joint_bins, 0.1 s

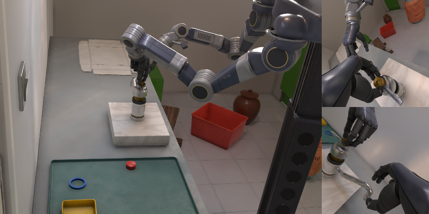R joints 70 46 -78 94 71 -49 -30, 549 -209 200, 27 21 -94, 74 57 34, 46, tips 15 17 124, 24 77 125, 7 77 125, -10 40 66, -21 39 60. L joints -23 55 15 59 26 -106 -75, 535 -37 228, 0 0 -100, 13 99 0, 22, tips 16 -28 124, 24 -66 125, 6 -65 126, -10 -40 66, -21 -39 59. Torso joints 694. Base. Camera 375 1434 884, 4 -89 -46, -99 -11 11

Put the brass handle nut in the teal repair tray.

128 128 128 128 128 128 128 122 128 128 128 128 128 128 128 128 128 128 128 128 128 128 128 128 129 127 126 128 127 126 49 128 128 128 128 128 128 128 128 128 128 128 128 128 128 128 128 128 128 128
